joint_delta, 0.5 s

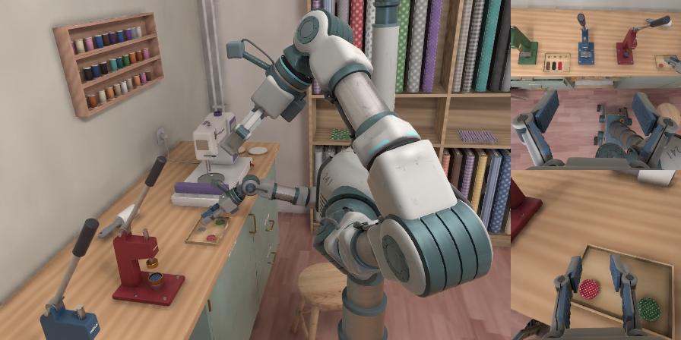R joints 21 31 -16 97 -135 51 -10, 618 -238 89, 75 37 -55, 44 -90 -1, 40. L joints 42 130 31 117 -44 94 44, 203 307 644, 68 3 -73, 7 -100 2, 96. Torso joints 425. Base. Camera -69 895 881, 35 -84 -42, -93 -35 -7

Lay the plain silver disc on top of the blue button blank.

R491484524438434457536500 B500500500
